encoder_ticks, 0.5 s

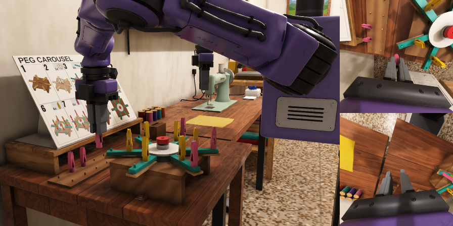R joints 136 72 59 129 -34 -113 64, 380 -261 216, 0 0 -100, -45 89 0, 24. L joints 120 45 59 100 81 92 -73, 515 206 157, 1 0 -100, -100 6 -1, 11. Torso joints 675. Base. Camera 69 793 346, 38 -90 -21, -92 -39 -1
3594,2868,2723,3518,1657,765,2774,24,3410,2555,2716,3190,2971,3098,1219,11,675,0,0,2048

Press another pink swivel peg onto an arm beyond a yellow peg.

3594,2868,2723,3518,1656,765,2774,24,3526,2751,2658,3447,2907,3150,1265,0,675,0,0,2048
